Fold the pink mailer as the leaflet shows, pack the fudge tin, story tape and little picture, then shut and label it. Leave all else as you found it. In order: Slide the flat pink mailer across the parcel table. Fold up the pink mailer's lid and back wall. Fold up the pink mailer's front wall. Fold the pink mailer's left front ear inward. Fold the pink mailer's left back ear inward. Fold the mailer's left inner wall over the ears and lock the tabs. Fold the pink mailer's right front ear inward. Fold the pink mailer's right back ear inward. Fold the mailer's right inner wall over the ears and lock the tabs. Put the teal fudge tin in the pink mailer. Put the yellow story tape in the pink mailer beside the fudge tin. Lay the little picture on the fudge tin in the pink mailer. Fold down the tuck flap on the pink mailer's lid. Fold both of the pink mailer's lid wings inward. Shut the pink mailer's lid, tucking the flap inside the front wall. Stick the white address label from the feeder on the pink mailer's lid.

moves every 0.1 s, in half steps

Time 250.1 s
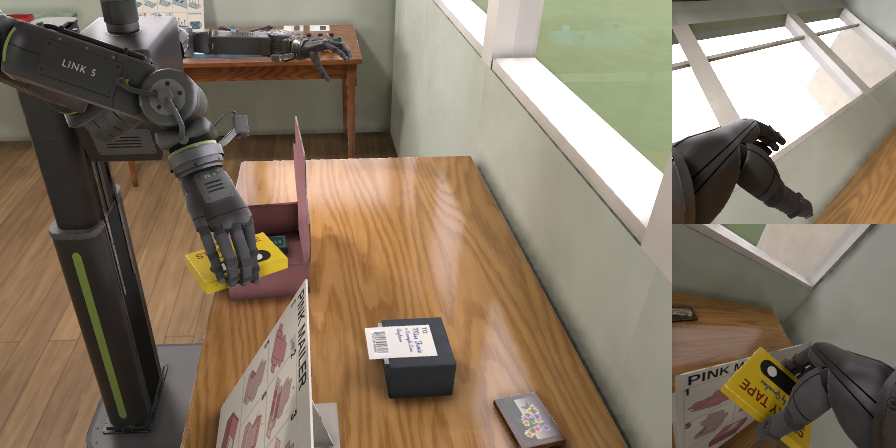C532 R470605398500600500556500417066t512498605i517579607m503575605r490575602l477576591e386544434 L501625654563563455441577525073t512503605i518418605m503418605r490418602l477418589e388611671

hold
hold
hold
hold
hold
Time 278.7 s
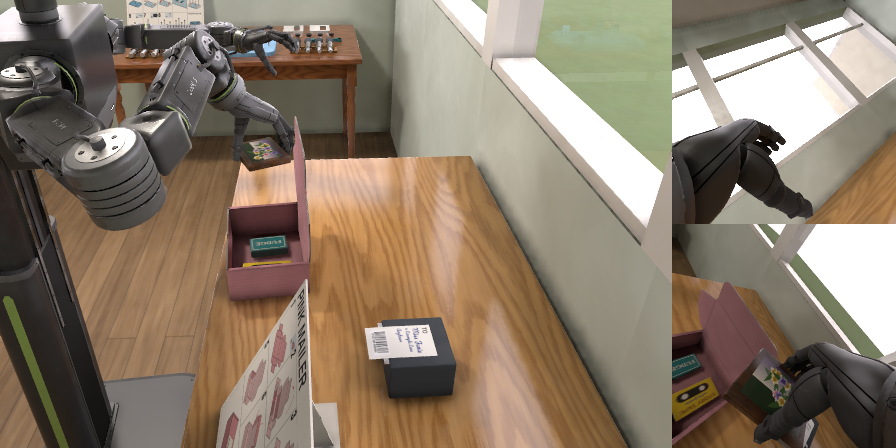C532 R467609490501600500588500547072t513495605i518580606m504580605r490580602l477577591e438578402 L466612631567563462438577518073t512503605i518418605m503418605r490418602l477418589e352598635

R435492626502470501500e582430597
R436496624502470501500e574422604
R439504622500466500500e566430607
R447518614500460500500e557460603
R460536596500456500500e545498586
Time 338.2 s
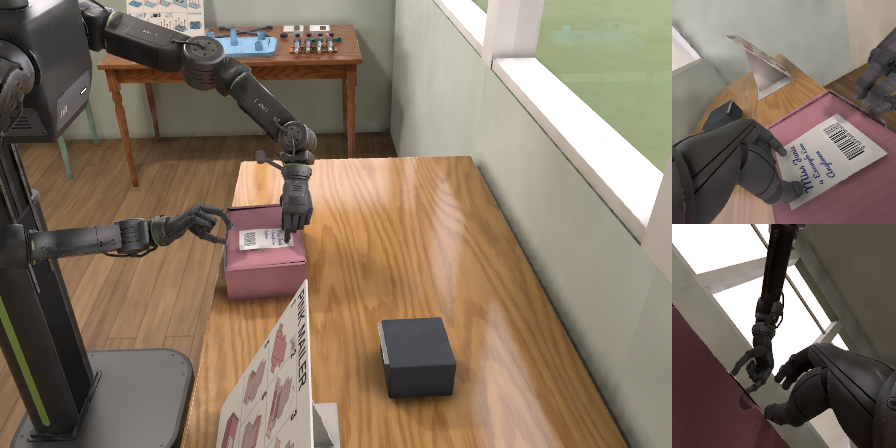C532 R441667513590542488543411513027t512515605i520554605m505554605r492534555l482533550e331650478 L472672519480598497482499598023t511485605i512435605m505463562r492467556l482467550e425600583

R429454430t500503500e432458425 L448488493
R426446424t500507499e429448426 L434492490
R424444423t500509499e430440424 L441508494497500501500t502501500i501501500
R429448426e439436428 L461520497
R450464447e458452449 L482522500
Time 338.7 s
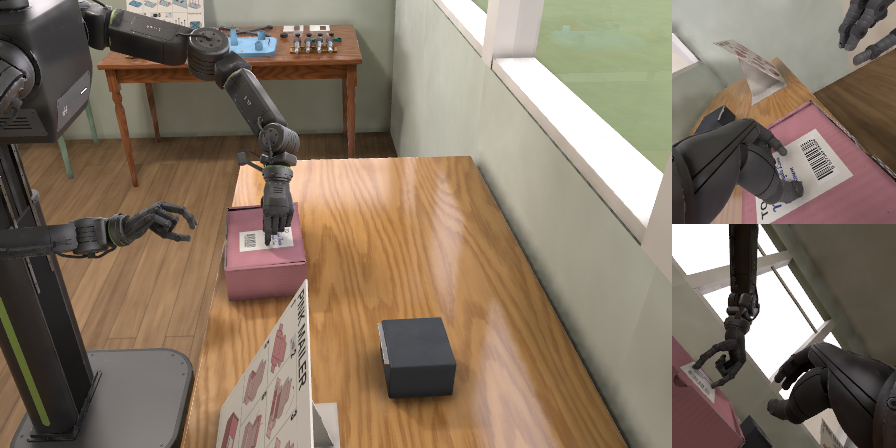C532 R426657498590542488543411513019t512523604i520554605m505554605r492534555l482533550e316639462 L463673518480598496481500598024t511485604i513435605m505463562r492467556l482467550e427597593

Re479472474 L491512500i500501500
R491494491 L485500499
Rt500501500 L470488497
L450488494t504500501
R497498501 L435494491t502500500
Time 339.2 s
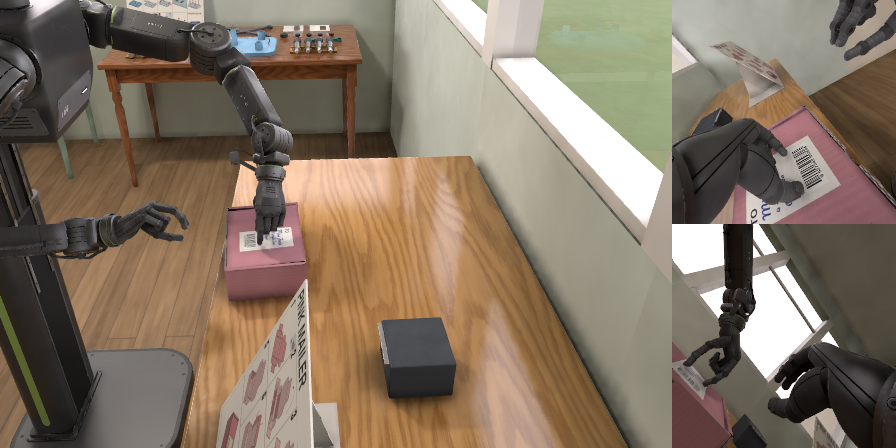C532 R424656495590541488543411513018t512524604i520554605m505554605r492534555l482533550e314636459 L459672517480598496482500598024t512485605i513436605m505463562r492467556l482467550e427595595

L443510495
L461520497t499500500
L483520498
L494510499
L497488501
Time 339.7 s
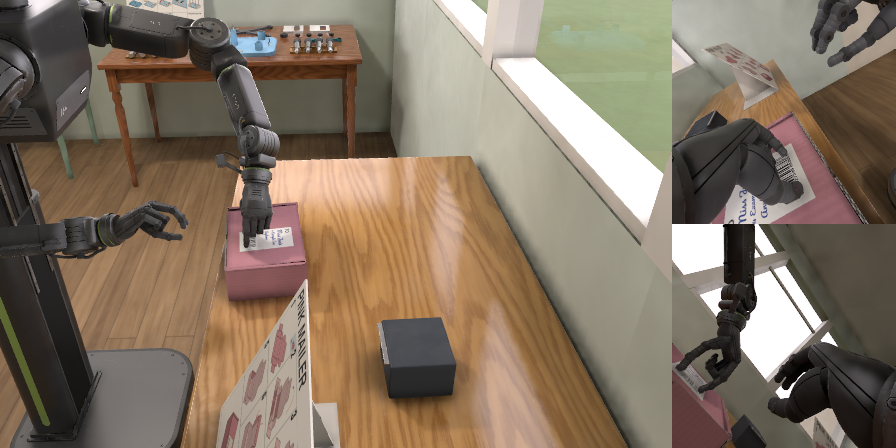C532 R424655495590541488543410513017t512524604i520554605m505554605r492534555l482533550e314636459 L452673516480598497481500598024t512485604i513436605m505463562r492467556l482467550e427592596

L497462507t501500500
L499438530
L501422558
L499420584
L501422596
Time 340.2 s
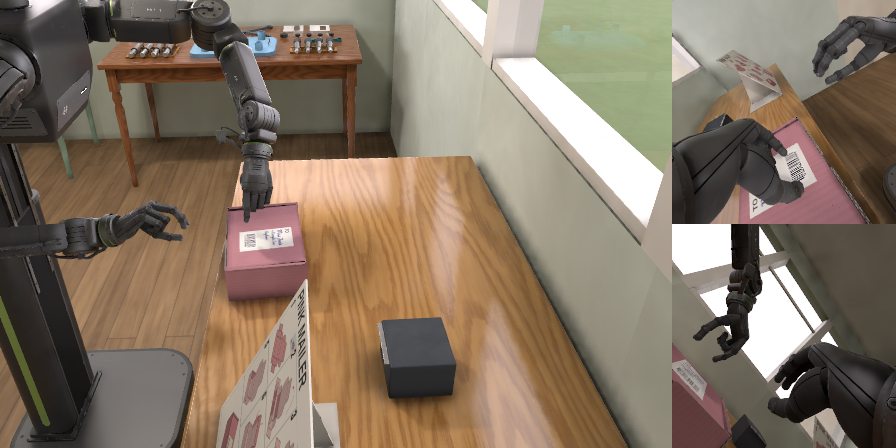C532 R424655495590541488543410513017t512524604i520554605m505554605r492534555l482533550e314636459 L452661526480598496481500598023t513485604i513436605m505463562r492467556l482467550e428583605

L502424603
L502424603
L502424603
L501428598
L500448569r500499500
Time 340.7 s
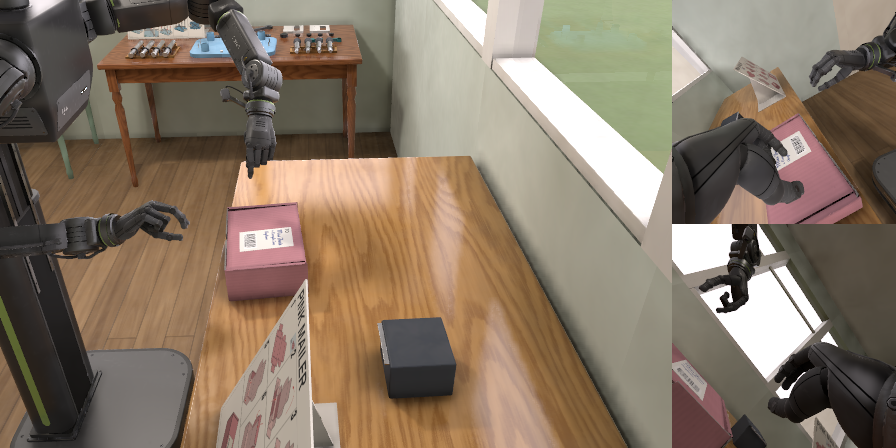C532 R424655495590541488543410513017t512524604i520554605m505554605r492534555l482533550e314636459 L453646546480598496481500598024t513485604i513436605m505463562r492467556l482467550e421573625

L500472538
hold
hold
hold
hold
Rt500494500i500506500m500507500 Lt500506500i500495500
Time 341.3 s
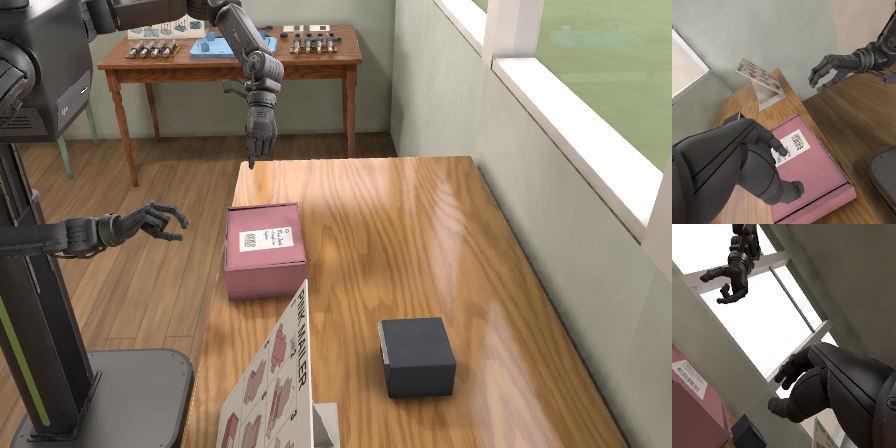C532 R424655495590541488543411513017t512524604i520554605m505554605r492534555l482533550e314636459 L453644549479598496481500598024t513485604i513436605m505463562r492466556l482467550e419571628

Rt500488500i500512500m500512500 Lt500511500i500489500
Rt500484500i500516500m500517500 Lt500516500i500484500
Rt500482500i500518500m500518500 Lt500518499i500482499
Rt500481500i500518500m500518500 Lt500516499i500485498
Rt500481499i500517500m500518500
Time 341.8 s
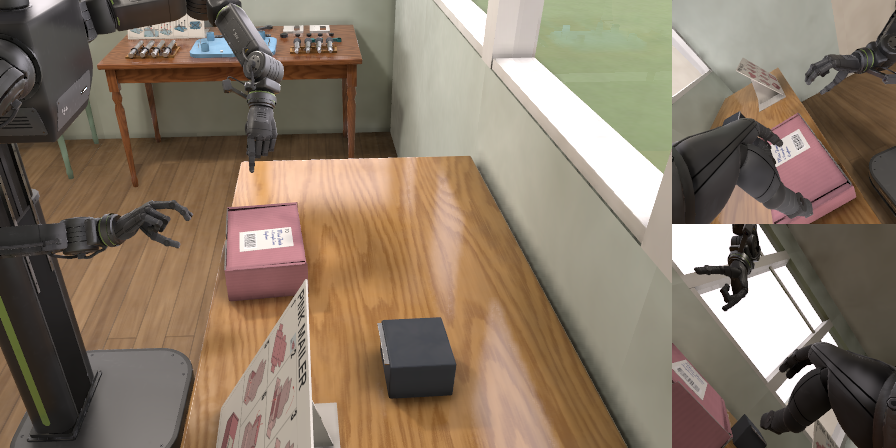C532 R424655495590541488543411513060t512504605i520576605m505576606r492534555l482533550e314636459 L453644549479598496481500598055t513506604i512414605m505463562r492466556l482467550e419571628

Rt500486498i500512499m500514499
Ri500507499
hold
Rt500499500m500501500
hold
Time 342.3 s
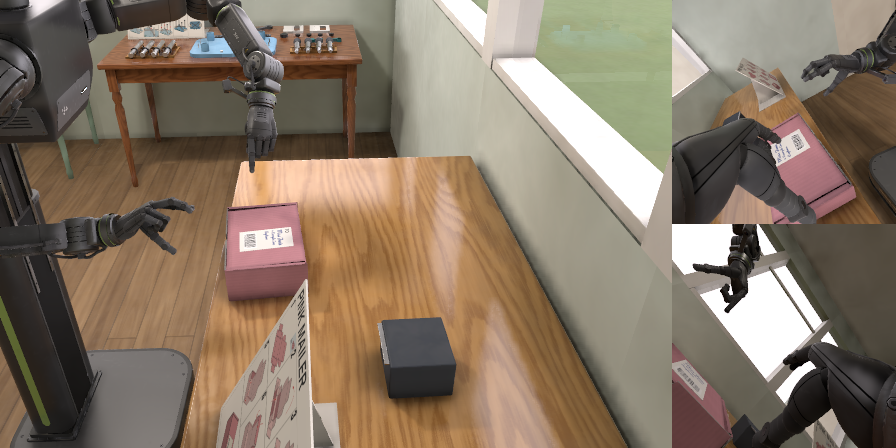C532 R424655495590541488543411513081t512490603i520589604m505590605r492534555l482533550e314636459 L453644549479598496481500598061t513510603i512411604m505463562r492466556l482467550e419571628

hold
hold
hold
hold
hold
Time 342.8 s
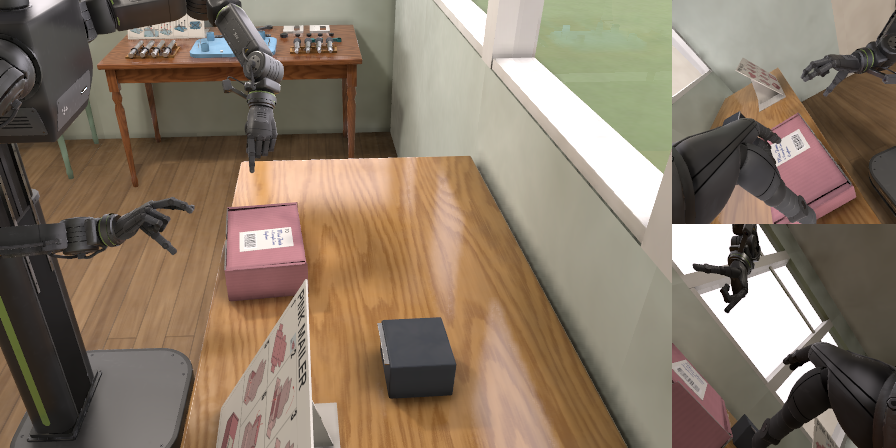C532 R424655495590541488543411513081t512490603i520589604m505590605r492534555l482533550e314636459 L453644549479598496481500598061t513510603i512411604m505463562r492466556l482467550e419571628

hold
hold
hold
hold
hold
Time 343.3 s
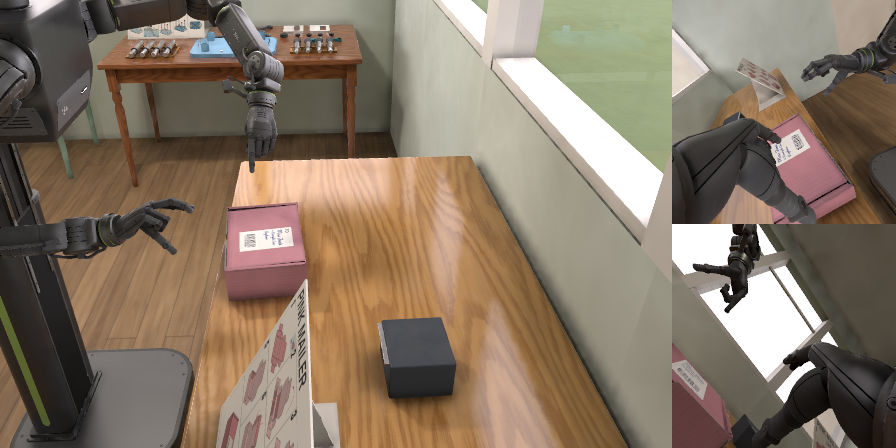C532 R424655495590541488543411513081t512490603i520589604m505590605r492534555l482533550e314636459 L453644549479598496481500598061t513510603i512411604m505463562r492466556l482467550e419571628

done
